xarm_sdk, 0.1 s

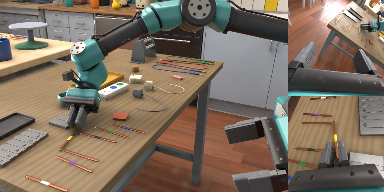R 836 -37 831, 19 80 -56, 97 -23 -1, 14. L 493 301 944, 91 -22 -36, -14 -96 25, 94. Camera 659 683 1214, -3 -92 -39, -100 3 1
right.set_servo_cartesian([836.4, -36.9, 831.0, -179.0, -55.7, 75.7])
right.set_gripper_position(126)
left.set_servo_cartesian([492.8, 301.1, 944.0, 144.5, -64.1, 24.5])
left.set_gripper_position(850)

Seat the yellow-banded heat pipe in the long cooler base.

right.set_servo_cartesian([835.4, -36.8, 829.0, -179.0, -55.7, 75.7])
